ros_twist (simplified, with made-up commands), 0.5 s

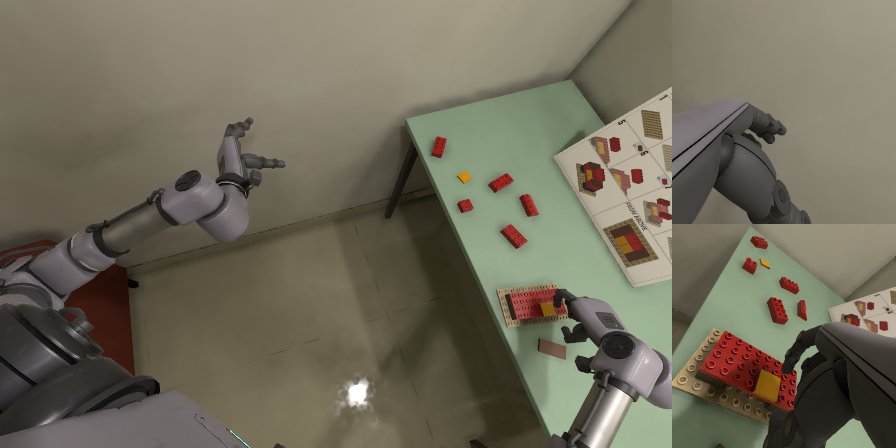R 555 -375 66, 6 -2 -100, 86 50 4, 25, tips 15 19 109, 23 74 110, 5 43 74, -11 40 66, -27 38 59. L 463 401 247, 83 -5 -56, -23 -94 -25, 96, tips 15 12 123, 26 -106 124, 5 -106 125, -16 -106 122, -40 -102 103. Base. Camera 206 31 832, 30 20 -93, 56 -83 0

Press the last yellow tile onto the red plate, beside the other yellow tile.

right_twist: {linear: {x: 0.000, y: 0.000, z: 0.000}, angular: {x: 0.00, y: 0.00, z: 0.00}}
right_gripper: {position: 0.025}
right_thumb: {thumb_x: 0.000, thumb_y: 0.000, thumb_z: 0.000}
right_index: {index_x: 0.000, index_y: 0.000, index_z: 0.000}
right_middle: {middle_x: 0.000, middle_y: 0.000, middle_z: 0.000}
right_ring: {ring_x: 0.000, ring_y: 0.000, ring_z: 0.000}
right_little: {little_x: 0.000, little_y: 0.000, little_z: 0.000}
left_twist: {linear: {x: 0.000, y: 0.000, z: 0.000}, angular: {x: 0.00, y: 0.00, z: 0.00}}
left_gripper: {position: 0.096}
left_thumb: {thumb_x: 0.000, thumb_y: 0.000, thumb_z: 0.000}
left_index: {index_x: 0.000, index_y: 0.000, index_z: 0.000}
left_middle: {middle_x: 0.000, middle_y: 0.000, middle_z: 0.000}
left_ring: {ring_x: 0.000, ring_y: 0.000, ring_z: 0.000}
left_little: {little_x: 0.000, little_y: 0.000, little_z: 0.000}
cmd_vel: {linear: {x: 0.057, y: -0.070}, angular: {z: 0.282}}
